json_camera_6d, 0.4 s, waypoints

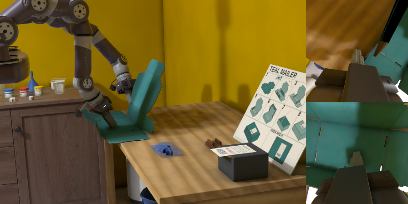R -166 89 2086, 47 74 48, 58 15 -80, 0. L -85 19 2314, 33 92 -22, -76 12 -63, 0. Base. Camera 1322, -4 -98 -21
{"right": {"position": [-0.166, 0.089, 2.086], "rotation": [0.661, -0.659, 0.360, 0.584, 0.150, -0.798], "gripper": 0.000}, "left": {"position": [-0.085, 0.019, 2.314], "rotation": [0.555, -0.378, -0.741, -0.764, 0.118, -0.634], "gripper": 0.000}, "base": [0.000, 0.000, 0.000]}

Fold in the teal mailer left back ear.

{"right": {"position": [-0.165, 0.098, 2.088], "rotation": [0.665, -0.652, 0.364, 0.585, 0.152, -0.797], "gripper": 0.000}, "left": {"position": [-0.140, 0.015, 2.294], "rotation": [0.711, -0.397, -0.580, -0.592, 0.107, -0.799], "gripper": 0.000}, "base": [0.000, 0.000, 0.000]}
